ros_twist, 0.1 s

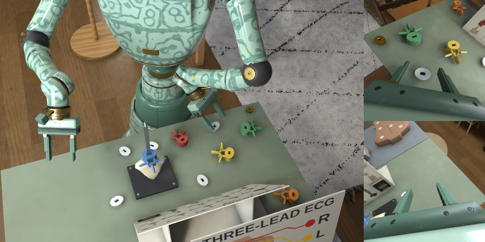R 595 -170 216, 64 9 -77, 15 -99 0, 61. L 242 259 41, 27 62 -73, 92 -40 1, 70. Base. Camera 1144 300 1218, -59 -11 -80, -19 98 0

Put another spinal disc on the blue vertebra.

right_twist: {linear: {x: 0.000, y: 0.000, z: 0.000}, angular: {x: 0.00, y: 0.00, z: 0.00}}
right_gripper: {position: 0.061}
left_twist: {linear: {x: -0.003, y: -0.016, z: -0.039}, angular: {x: 0.00, y: 0.00, z: 0.09}}
left_gripper: {position: 0.070}
cmd_vel: {linear: {x: 0.000, y: 0.000}, angular: {z: 0.00}}
